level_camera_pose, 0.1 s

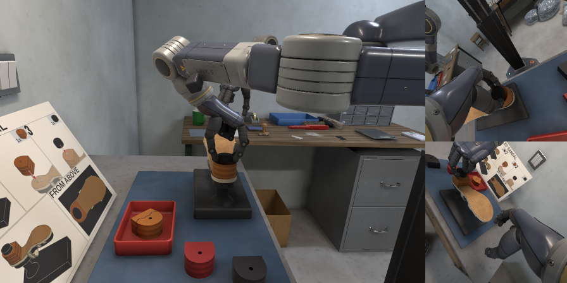R 76 173 841, 0 100 0, -84 0 -54, 66, tips 15 6 124, 24 87 125, 6 87 125, -10 40 66, -21 39 60. L 38 217 577, 0 100 0, -98 0 -20, 30, tips 15 -25 124, 24 -69 125, 6 -70 126, -10 -43 56, -22 -42 51. Base. Camera 1252, 1 31 95, 100 -4 0
R519543460500600500416500446066t500500500i500500500m500500500r500500500l500500500 L509554394500600500402500480030t500500500i500500500m500500500r500500500l500500500 B500500500

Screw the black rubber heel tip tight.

Rt500499500 L509554395500600500402500479016t500496499i500503499m500504499r500501500
